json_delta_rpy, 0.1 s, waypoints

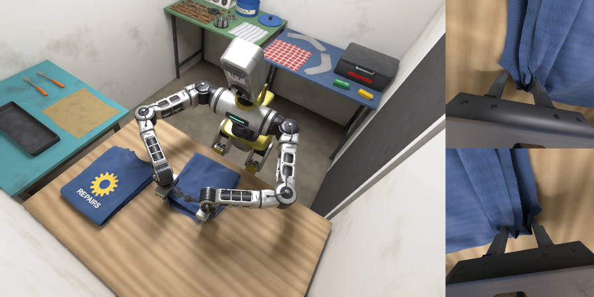R 482 -121 807, -2 -1 -100, 100 3 -2, 50. L 473 80 804, -3 0 -100, -100 -3 3, 50. Base. Camera 819 266 1841, -55 -24 -80, -50 86 8

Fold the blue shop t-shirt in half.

{"right": {"position": {"x": 9.5, "y": -0.3, "z": -0.9}, "rotation": {"roll": 0.2, "pitch": 0.2, "yaw": -0.1}, "grip": 0.62}, "left": {"position": {"x": 9.8, "y": 0.6, "z": -2.3}, "rotation": {"roll": 0.1, "pitch": -0.2, "yaw": 0.4}, "grip": 0.62}, "base": {"forward": 0.3, "left": 0.0, "turn_left": 0.0}}
